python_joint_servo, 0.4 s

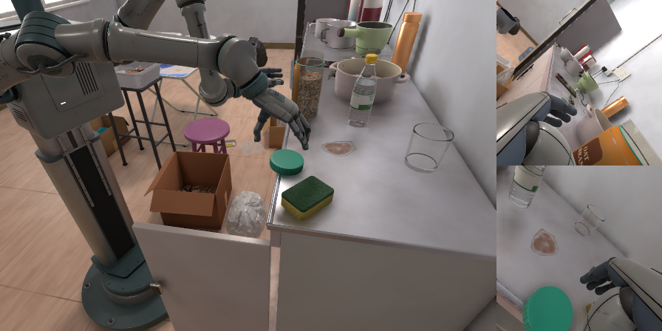R joints 116 -18 43 42 -33 -52 39, 667 170 950, -1 0 -100, 91 41 -1, 93, tips 15 -10 122, 21 103 119, 4 105 123, -13 105 119, -28 102 98. L joints 143 17 -1 124 21 105 40, 515 435 989, 87 49 -1, 49 -87 10, 93, tips 15 14 120, 22 -108 117, 4 -109 121, -13 -110 117, -28 -106 95. Torso joints 735. Camera 940 -356 1317, -46 65 -60, 83 56 -3
right.servo_j([2.019, -0.312, 0.748, 0.734, -0.582, -0.905, 0.684])
right.gripper.move(0.093)
right.move_thumb(0.015, -0.010, 0.122)
right.move_index(0.021, 0.103, 0.119)
right.move_middle(0.004, 0.105, 0.123)
right.move_ring(-0.013, 0.105, 0.119)
right.move_little(-0.028, 0.102, 0.098)
left.servo_j([2.498, 0.297, -0.013, 2.170, 0.375, 1.828, 0.695])
left.gripper.move(0.093)
left.move_thumb(0.015, 0.014, 0.120)
left.move_index(0.022, -0.108, 0.117)
left.move_middle(0.004, -0.109, 0.121)
left.move_ring(-0.013, -0.110, 0.117)
left.move_little(-0.028, -0.106, 0.095)
torso.move(0.735)

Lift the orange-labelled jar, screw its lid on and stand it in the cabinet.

right.servo_j([1.898, -0.401, 0.740, 0.528, -0.569, -0.961, 0.652])
left.servo_j([2.495, 0.264, -0.121, 2.214, 0.218, 1.781, 0.737])
left.move_little(-0.028, -0.105, 0.095)
